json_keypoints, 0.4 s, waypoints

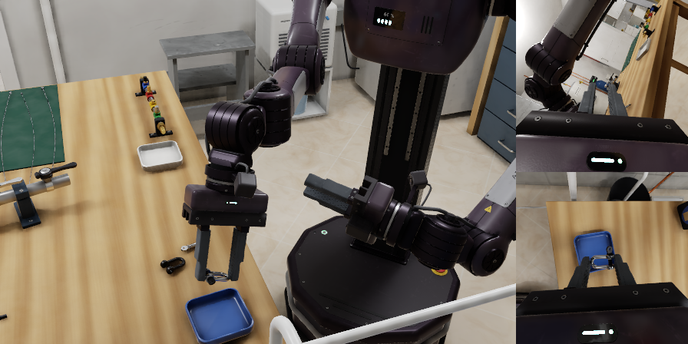R 775 -81 82, 46 9 -88, 65 -71 26, 39. L 583 -14 128, -2 -99 14, -32 -12 -94, 20. Camera 1267 219 665, -73 -36 -58, -44 90 1
{"right": {"points": [720.5, -92.5, 188.3, 756.3, -60.5, 74.4, 794.7, -102.2, 89.9]}, "left": {"points": [585.4, 104.6, 111.1, 576.4, -16.7, 108.8, 589.4, -11.7, 146.5]}}

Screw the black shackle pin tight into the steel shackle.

{"right": {"points": [721.0, -90.9, 176.0, 769.7, -72.0, 67.4, 783.1, -86.6, 72.8]}, "left": {"points": [585.4, 103.7, 111.8, 576.2, -17.6, 109.4, 589.3, -12.7, 147.1]}}
